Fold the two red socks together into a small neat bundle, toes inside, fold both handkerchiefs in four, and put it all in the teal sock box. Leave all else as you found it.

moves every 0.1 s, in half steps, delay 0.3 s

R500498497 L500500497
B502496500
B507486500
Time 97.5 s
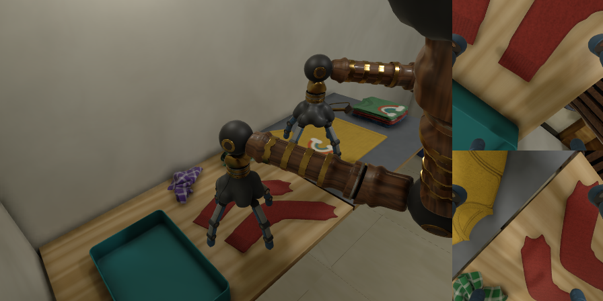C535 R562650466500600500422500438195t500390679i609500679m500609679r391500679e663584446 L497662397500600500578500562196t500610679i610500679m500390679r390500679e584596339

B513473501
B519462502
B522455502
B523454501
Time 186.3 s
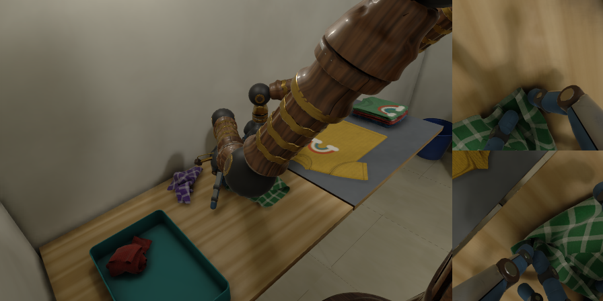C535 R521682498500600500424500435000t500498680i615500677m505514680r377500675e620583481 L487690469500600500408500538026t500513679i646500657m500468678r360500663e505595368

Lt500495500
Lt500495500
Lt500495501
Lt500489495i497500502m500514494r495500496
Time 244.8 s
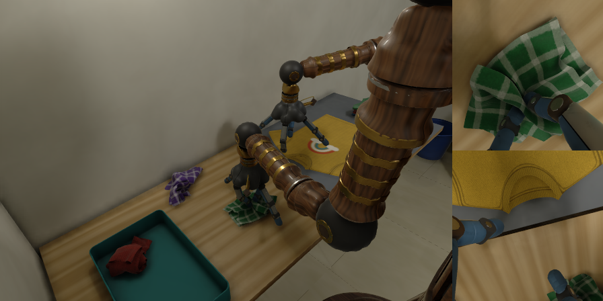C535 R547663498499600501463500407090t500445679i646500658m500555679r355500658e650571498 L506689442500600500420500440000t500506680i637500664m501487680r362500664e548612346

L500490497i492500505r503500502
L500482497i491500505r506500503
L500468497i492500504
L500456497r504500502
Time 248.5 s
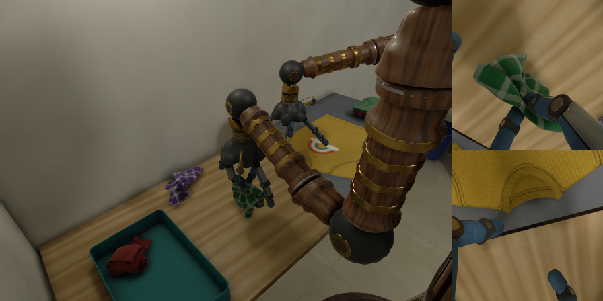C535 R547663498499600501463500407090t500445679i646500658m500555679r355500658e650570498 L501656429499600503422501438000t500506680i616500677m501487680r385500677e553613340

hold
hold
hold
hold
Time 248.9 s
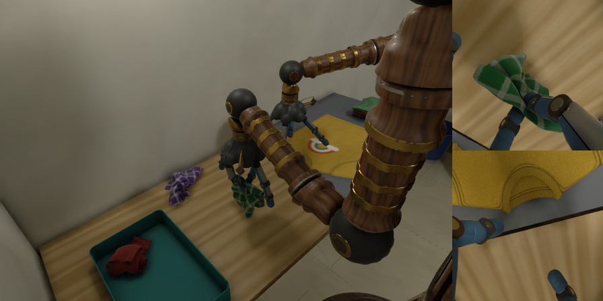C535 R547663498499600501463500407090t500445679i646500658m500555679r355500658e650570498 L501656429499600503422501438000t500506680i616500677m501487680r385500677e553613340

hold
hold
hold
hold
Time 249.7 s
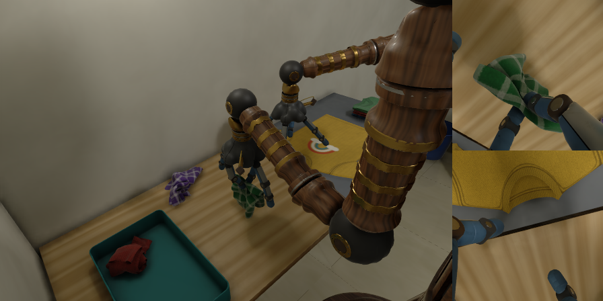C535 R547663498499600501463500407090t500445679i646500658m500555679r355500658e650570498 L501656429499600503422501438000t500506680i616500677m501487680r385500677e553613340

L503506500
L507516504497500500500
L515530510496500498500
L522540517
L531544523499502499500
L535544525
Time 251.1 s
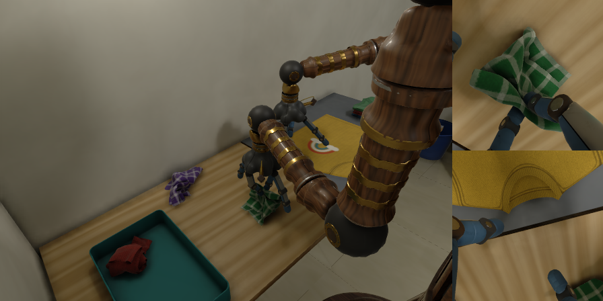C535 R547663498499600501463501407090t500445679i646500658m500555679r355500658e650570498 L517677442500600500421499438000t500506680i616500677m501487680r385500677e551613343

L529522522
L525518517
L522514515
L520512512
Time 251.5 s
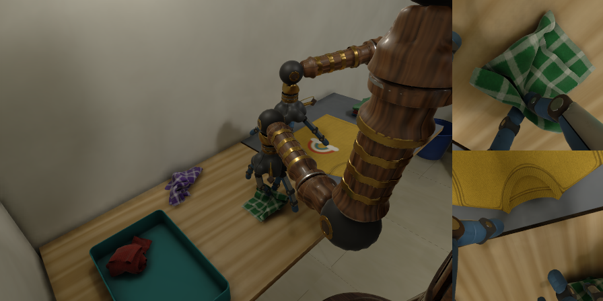C535 R547663498499600501463500407090t500445679i646500658m500555679r355500658e650570498 L525683448500600500422499438000t500506680i616500677m501487680r385500677e550612346

L514508509
L510506504
hold
hold
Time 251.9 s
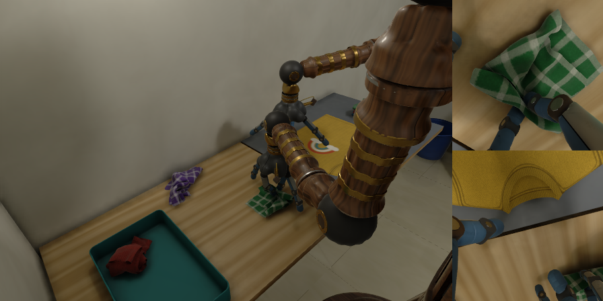C535 R547663498499600501463500407090t500445679i646500658m500555679r355500658e650570498 L530687452500600500422500438000t500506680i616500677m501487680r385500677e549612349

hold
L500498500t500474479i503500498m499541467r497500499
L503498500t500501494i514500492m499512487r485500492
L504498502t500531500i522500487m499474499r478500487
L507498502t500543501i521500487m499467500r476500484
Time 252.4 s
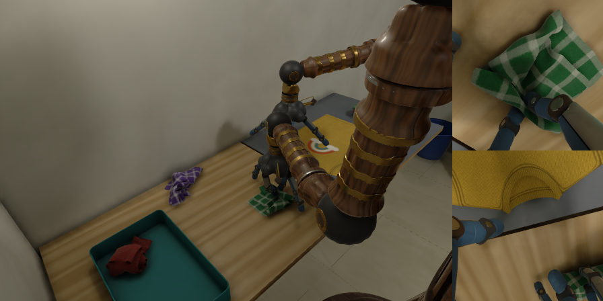C535 R547663498499600501463500407090t500445679i646500658m500555679r355500658e650571498 L531688452500600500422500438000t500506680i616500677m501487680r385500677e549612349

L510498504t500539501i515500489m500457504r482500487
L510498504t500520500i510500492m500475502
L508498506t500506500m500489501
L508496503t500501500
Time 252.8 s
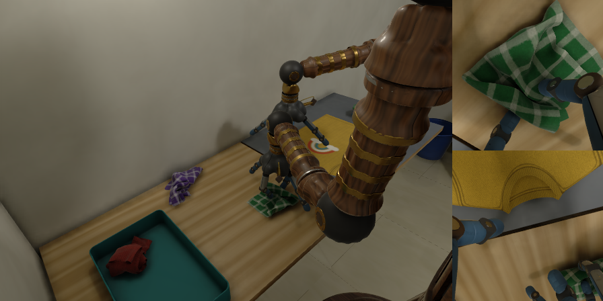C535 R547663498499600501463500407090t500445679i646500658m500555679r355500658e650571498 L532687453500600500422500438057t500541680i638500664m500465678r361500663e549612350

L508488503
L506476503
L501458499
L495444491
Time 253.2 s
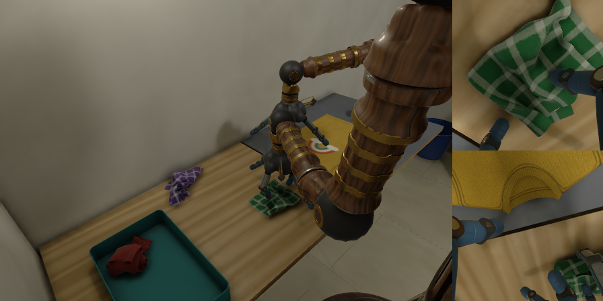C535 R547663498499600501463500407090t500445679i646500658m500555679r355500658e650570498 L534687455500600500422500438085t500553679i646500658m500448679r354500657e548611351

L482440478
L470442465
L460446455
L457454452
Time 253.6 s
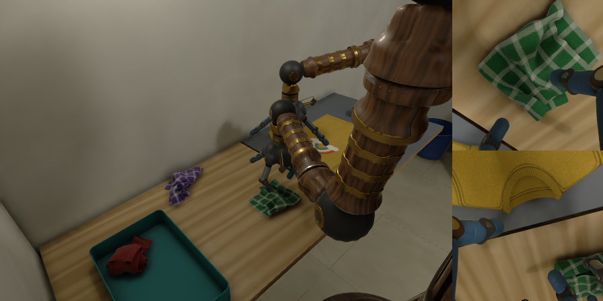C535 R547663498499600501463500407090t500445679i646500658m500555679r355500658e650570498 L533677454500600501421500438085t500552679i646500658m500448679r354500657e548612351

L467466460
L478478474
L489490488
L497498494
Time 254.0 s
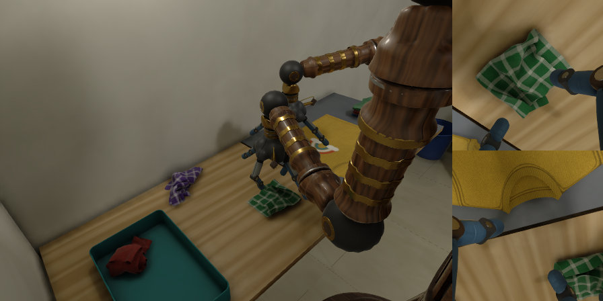C535 R547663498499600501463500407090t500445679i646500658m500555679r355500658e650571498 L525666446500600501421500438085t500552679i646500658m500448679r354500657e551612346

hold
hold
R496498487501494501500t500501500m500499500 L490498490
R492498472501486501500t500507498i497500502m500491498r501500500 L476498478500498500500
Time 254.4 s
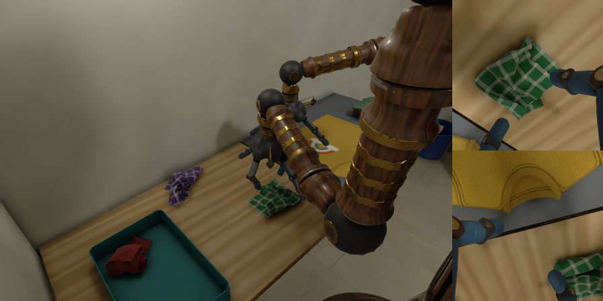C535 R547663498499600501463500407090t500445679i646500658m500555679r355500658e650571498 L523664444500600500422500438085t500552679i646500658m500448679r354500657e551612344

R484498449500474500500t500502500i500500499m500498500r499500499 L456498462500496500500
R479498432501462499500t500505499i499500501m500493499r499500499 L437498449500494500500
R473498420501456499500t500498501i502500498m500502501 L426498440500492500500
R472498416500454500500r496500496 L424498438501492501500
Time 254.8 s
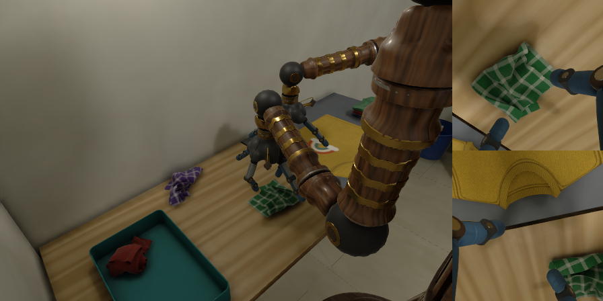C535 R546663494499600501470501405082t500449678i644500659m500551678r357500660e649570498 L520664441500600500422500437085t500552679i646500658m500448679r354500657e552613343

R472500416500452500500 L424496438501492501500
R473500415500452500500i501500500 L425498436499492501500
R473498415500454500500r496500496 L425498436499492501500
R475498416500454500500 L425496439499494501500
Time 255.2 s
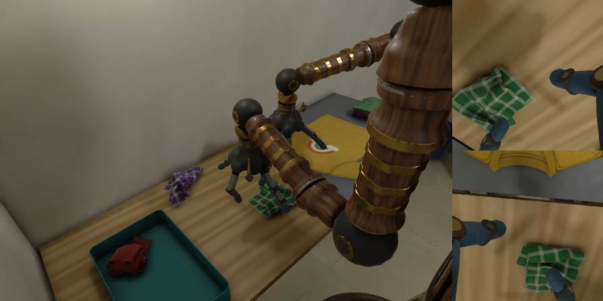C535 R540663477499600501503501400084t500448679i645500658m500551679r357500660e641569498 L504664428500600501426501433085t500552679i646500658m500448679r354500657e554613339

R473498415500454500500r495500496e438486496 L425496439500494503500
R473498415500454500500 L423498438500492503500
R475500419500456500500r497500497 L428498439499492501500
R479500426499460499500 L435496446500494500500
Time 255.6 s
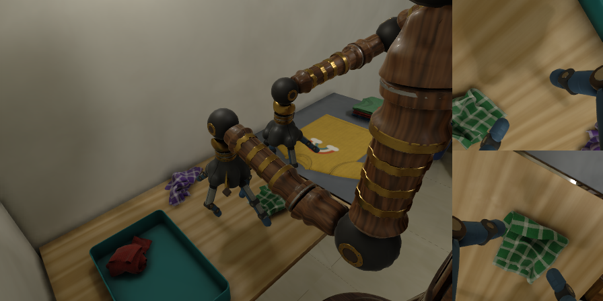C535 R535663459499600501539502408085t500448679i646500657m500552679r357500660e630568498 L487664415500600501429500430085t500552679i646500658m500448679r354500657e554613336

R484498446497470500500r501500500 L451496461500496500500
R492498466499480501500 L471498475499496501500
R499498484 L489498488
R502498496r499500500
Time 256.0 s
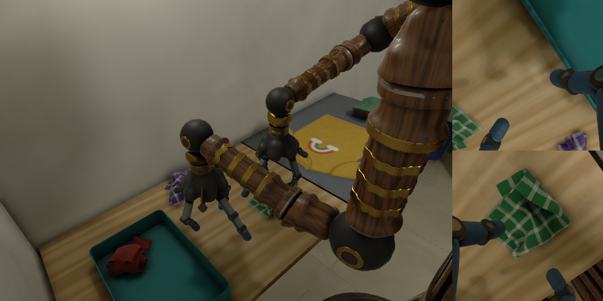C535 R529663442499600501566501425085t500448679i646500658m500552679r354500657e616565495 L472663403500600501433501426085t500552679i646500658m500448679r354500657e552613337

Rr500500501
Rr500500501
hold
hold
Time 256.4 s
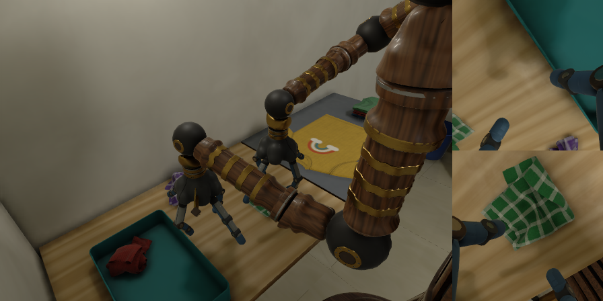C535 R528663439499600501570501429085t500448679i646500658m500552679r353500657e612565494 L469663401499600500434500425085t500552679i646500658m500448679r354500657e551613337

Rr499500499 L503498500
R503498500
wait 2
R503500500 L503498500
hold
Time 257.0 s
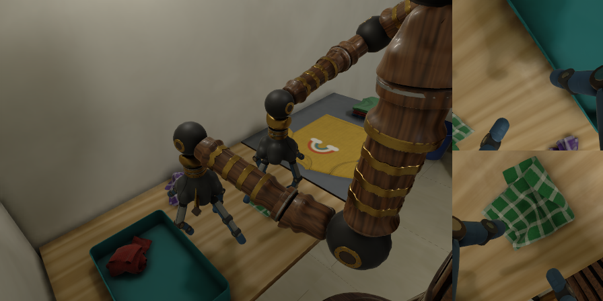C535 R528663439499600500570501428085t500448679i646500658m500552679r355500659e613565494 L469663401499600500434500425085t500552679i646500658m500448679r354500657e551613337

R500502497t500505500m500495500
R499506493
R497516489t500505500
R496526482500502500500t500505500m500495500
R493534476t500505500
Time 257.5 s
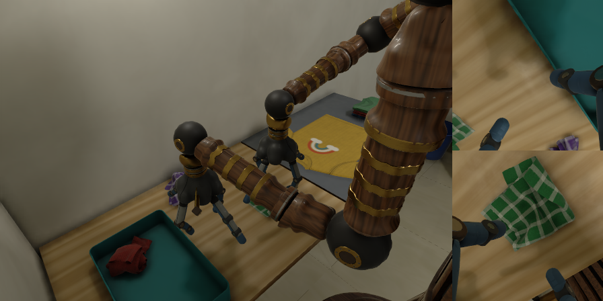C535 R528664439499600500570501428080t500450679i646500658m500550679r355500659e612565494 L469663401499600500434500425085t500552679i646500658m500448679r354500657e551613337

R491540473500502500500t500505500m500495500
R492544474500502500500t500505500m500495500
R492548474500502500500t500505500m500495500
R493548479500502500500t500505500m500495500
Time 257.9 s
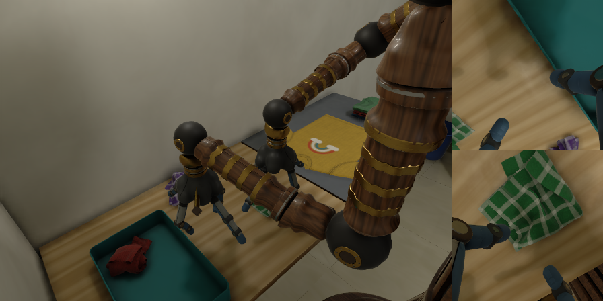C535 R526670435499600500569501428068t500457679i646500658m500544679r355500659e610568491 L469663401499600500434500425085t500552679i646500658m500448679r354500657e551613337

R496546484500502500500t500505500m500495500
R497542491t500505500m500495500
R502536496t500505500m500495500
R503528500t500505500m500495500
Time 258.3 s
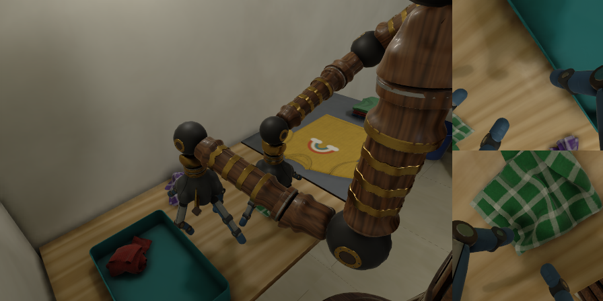C535 R524681430500600500568500427056t500463679i646500658m500539679r355500659e606574484 L469663401499600500434500425085t500552679i646500658m500448679r354500657e551613337

R503518500t500505500m500495500
R503510500t500505500m500495500
Rt500505500m500495500
Rt500505500m500495500
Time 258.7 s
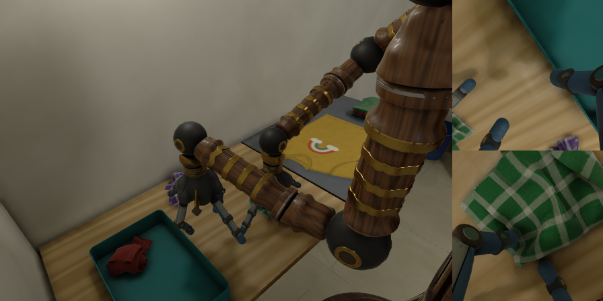C535 R524689430500600500568500427044t500469679i646500658m500533679r355500659e605577480 L469663401499600500434500425085t500552679i646500658m500448679r354500657e551613337

Rt500505500m500495500
Rt500505500m500495500
Rt500505500m500495500
Rt500505500m500495500
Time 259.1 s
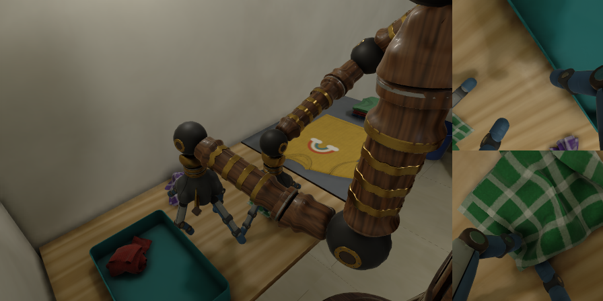C535 R524689430500600500568500427032t500476679i646500658m500527679r355500659e605577480 L469663401499600500434500425085t500552679i646500658m500448679r354500657e551613337

Rt500505500m500494500
Rt500505500m500494500
Rt500505500m500494500
R501498499t500506500m500494500
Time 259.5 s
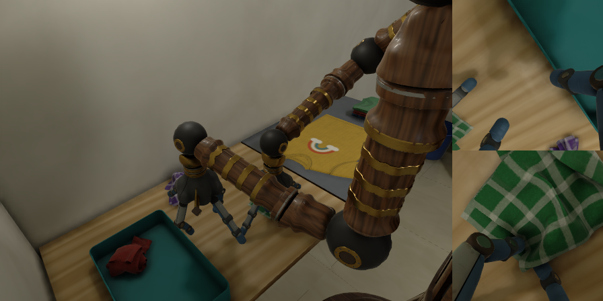C535 R524689430500600500568500426020t500482679i646500658m500521679r355500659e605577480 L469663401499600500434500425085t500552679i646500658m500448679r354500657e551613337

Rt500506499m500494499
Rt500506499m500493499
R503498500t500506499m500493499
Rt500505500m500494500
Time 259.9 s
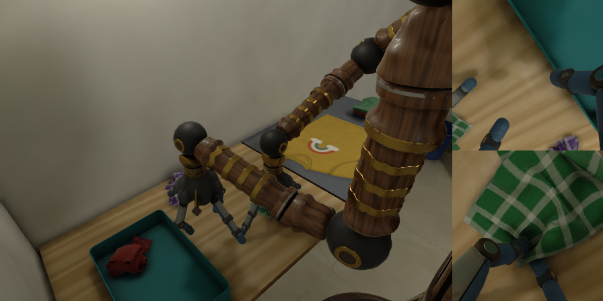C535 R524689430500600500568500427007t500489680i646500658m500515680r355500659e605577480 L469663401499600500434500425085t500552679i646500658m500448679r354500657e551613337

Rt500506501m500492501
Rt500510497m500486496r499500499
Rt500523486i497500503m500469480r502500502
Rt500537475i493500506m500453463r505500505
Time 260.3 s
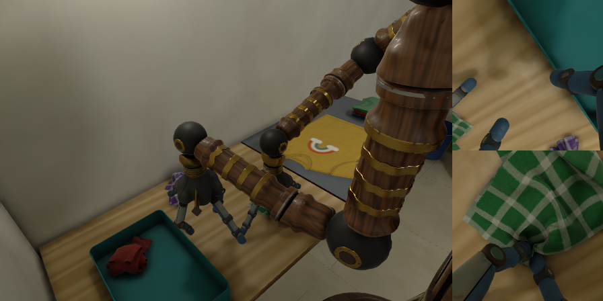C535 R524689430500600500568500426000t500492681i646500658m500511681r355500659e605577480 L469663401499600500434500425085t500552679i646500658m500448679r354500657e551613337

Rt500541472i492500507m500448457r509500507
Rt500540472i492500506r509500507
R503502500i492500506r508500506
R503500500i492500506r508500505
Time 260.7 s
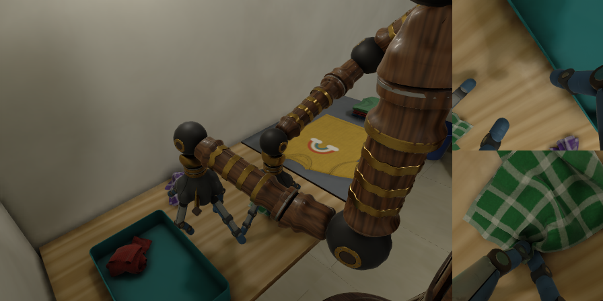C535 R524689430500600500568500426000t500492682i642500661m500510683r360500663e605577480 L469663401499600500434500425085t500552679i646500658m500448679r354500657e551613337

R503494500i492500505r507500504
R501486499i493500504r506500504
R501476499i496500502r507500504
R504462499i494500503
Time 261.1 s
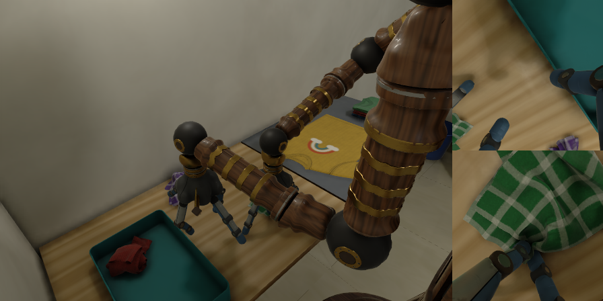C535 R524689430500600500568500426000t500492683i632500669m500510683r371500670e605577480 L469663401499600500434500425085t500552679i646500658m500448679r354500657e551613337

R503460500i493500504r503500501
R501470499r503500501
R503484500i495500502r503500501
Rr504500502
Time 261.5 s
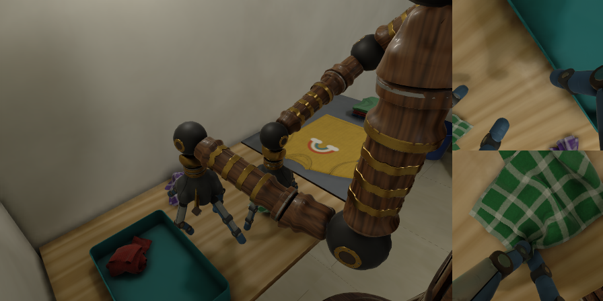C535 R524682429500600500568500427000t500492683i624500673m500510683r378500675e606575482 L469663401499600500434500425085t500552679i646500658m500448679r354500657e551613337

R501498499i498500501r504500502
R501498499i497500501
hold
hold
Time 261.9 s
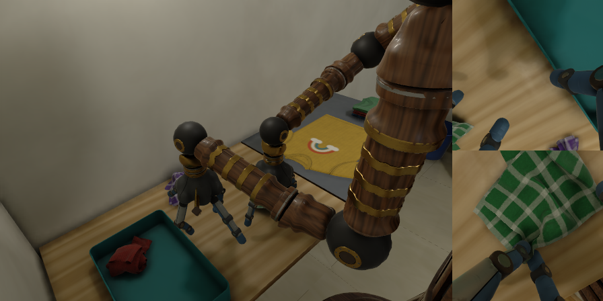C535 R524680430500600500568500426000t500492683i618500676m500510683r382500676e606574483 L469663401499600500434500425085t500552679i646500658m500448679r354500657e551613337

R504494502500508500500r501500500
R507488507500520500500
R510478513500534500500 L506498500501498501500
R514470517500548500500e530510508 L507498502501496501500
R517466520500558500500 L508498503
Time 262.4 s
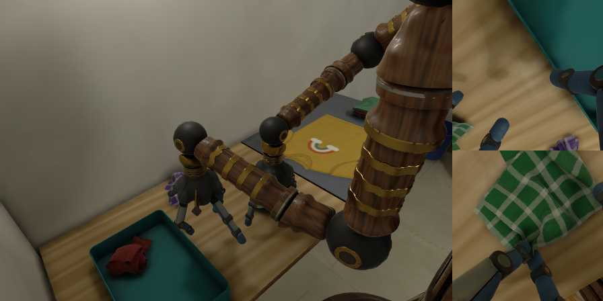C535 R524679430500600500566500425000t500492683i615500677m500510683r384500677e606574483 L469663401499600500434500425085t500552679i646500658m500448679r354500657e551613337

R516466523500560500500 L508498503500496500500
R518468524500560500500 L511498506500494500500
R521472524500562500500 L515498507500494500500
R523476527501562499500 L520498509500492500500
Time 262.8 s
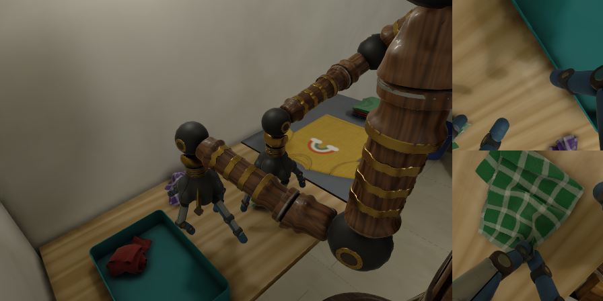C535 R526673433500600500537500407000t500492682i615500677m500510683r385500677e613577485 L470663401499600501435500424085t500552679i646500658m500448679r354500657e551613337

R526478527501560499500 L522500509500490500500
R526480527500560500500 L524500510500490500500
R526482527500560500500m500447456 L525498512500490500500
R528486526501560499500 L528498515500490500500
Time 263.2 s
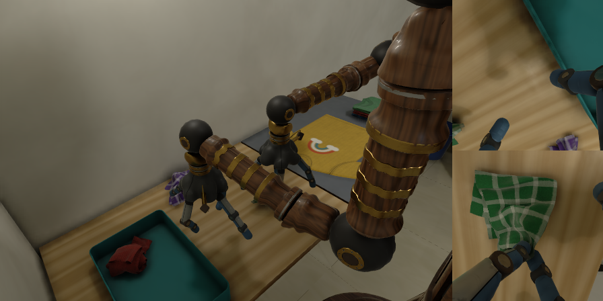C535 R530667439500600500491500400000t500492682i615500677m500510683r385500677e624582483 L473663403499600501439500421085t500552679i646500658m500448679r354500657e552613336

R531490526501562499500 L531498518500490500500e510498504
R533492526501562499500 L534498521501490499500
R533494523500560500500 L536498521501488499500
R533496523500560500500 L538500522500488500500
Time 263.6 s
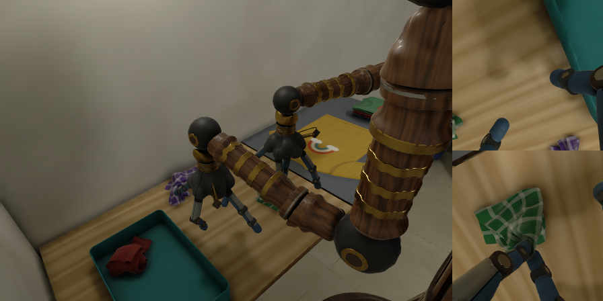C535 R536663445500600500448500415000t500493682i615500677m500510683r385500677e634588479 L478663406499600501446500416085t500552679i646500658m500448679r354500657e554613335

R536498523501562499500 L538500522500488500500
R536502521501560499500 L541498522501488499500
R538506519501560499500 L543498522501488499500
R538506516501560499500 L543500522500488500500
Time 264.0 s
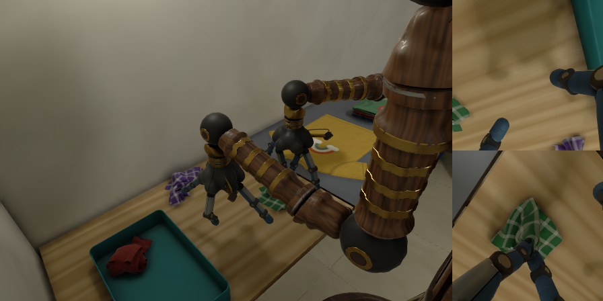C535 R543662451499600499415499448000t500494682i615500677m500511683r385500677e645594471 L486663411499600501453500412085t500552679i646500658m500448679r354500657e556613335

R538508516501562499500 L545500524500488500500
R538508516500562500500 L546498525501488499500
R539510515500560500500 L548498526501488499500
R538514514501560499500 L550500529501488499500
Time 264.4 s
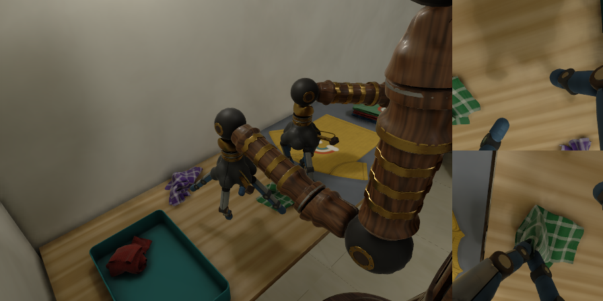C535 R551663456500600500400500492000t500494682i615500677m500511684r385500677e655600461 L495663416499600501462500408085t500552679i646500658m500448679r354500657e558613335

R537516512501560499500 L552500531500488500500
R535516511499558499500 L549498531500488500500
R534514509499552499500 L546498528501488499500
R524510505501540499500 L535500522501492499500
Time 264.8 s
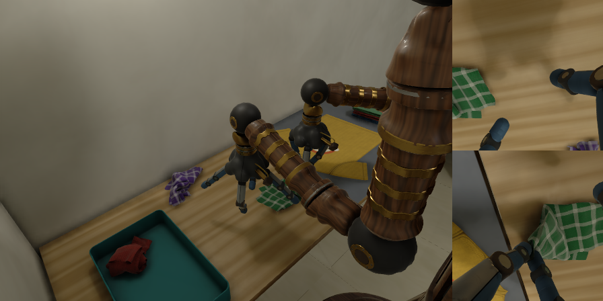C535 R559666459499600500407499538000t500494682i615500677m500511684r385500677e663604451 L505663422499600501471501404085t500552679i646500658m500448679r354500657e559613334

R516506502501524499500 L521500513501496499500
R507502499500510500500 L510498504
L503498500
R500498497500500500500
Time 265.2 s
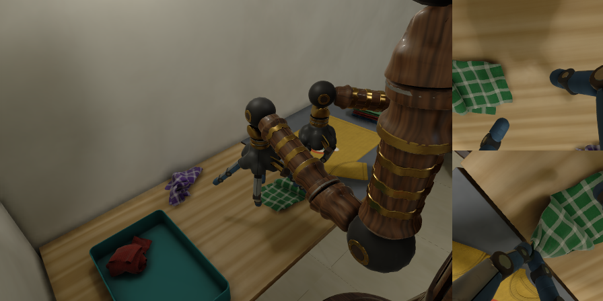C535 R566669462500600500429500570000t500494681i615500677m499511684r385500677e668605445 L514663429499600501479501402085t500552679i646500658m500448679r354500657e559613335

hold
hold
hold
L500500497
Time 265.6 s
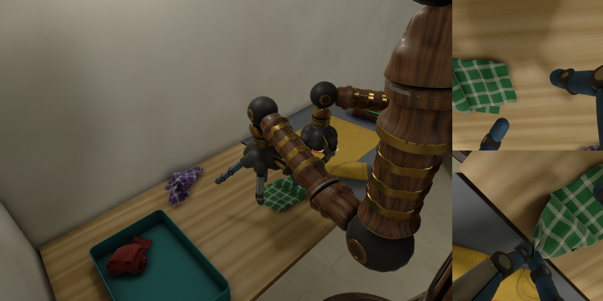C535 R566669462500600500432500574000t500494681i615500677m500511684r385500677e669605444 L516663430500600501480501402085t500552679i646500658m500448679r354500657e559613336

L499500496
hold
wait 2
R502502496500492500500 L500498497500492500500t500495500m500506500
R506506494500482500500 L500498497500484500500t500489500m500512500
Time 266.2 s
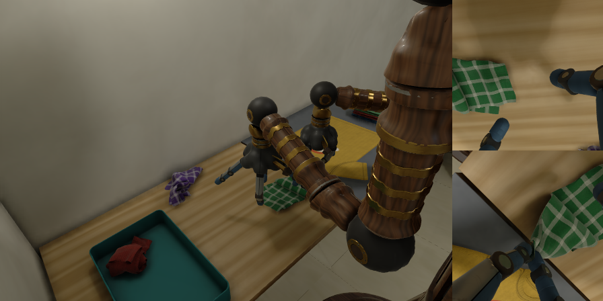C535 R566669462500600500432500573000t500494681i615500677m500511684r385500677e669605444 L515663429500600501480501402085t500552679i646500658m500448679r354500657e559613335

R511512495500466500500 L500498494500472500500t500488500m500513500
R517518495500452500500e520480541 L500500492500460500500t500488500m500513499
R519522493500442500500e522476549 L502500493500454500500t500488500m500513499
R520524495500438500500e520472553 L506502494500452500500t500497499m500505498
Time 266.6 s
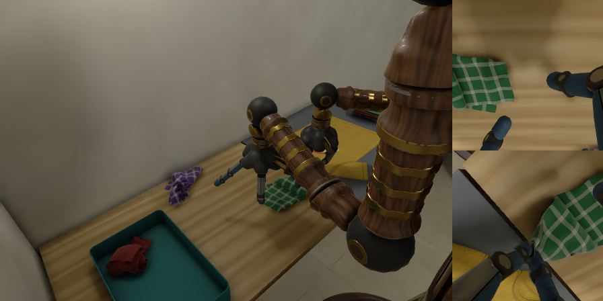C535 R567671461500600500425500566000t500494681i615500677m500511684r385500677e670605446 L515663429500600501488501401070t500545679i646500658m500455679r354500657e559613335

R519522493500438500500 L513508496500454500500t500488495i496500503m500519492r503500503
R519522493500440500500 L521514499500458500500t500496500i500501500m500503500r501500500
R517520492500448500500 L530522502499466499500t500492497i498500501m500510496r501500501
R514514495499458501500 L535530502499472499500t500505503i502500498m500493504r498500498
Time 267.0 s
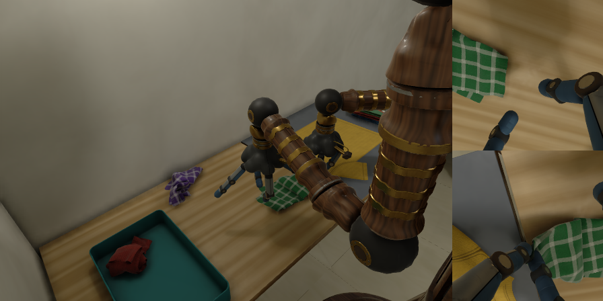C535 R571676461500600501404500528000t500494681i615500677m500511684r385500677e674599456 L516664428499600501523501403046t500534678i646500658m500468678r354500657e560613335

R509508495499474501500 L542538501501484499500t500500501i501500499m500500501r499500499
R503502497500488500500 L547546500501494499500t500490496i496500503m500513494r503500503
R500500497 L550548500500498500500t500499500i501500499m500501500r498500498
L547544500t500504502m500493503
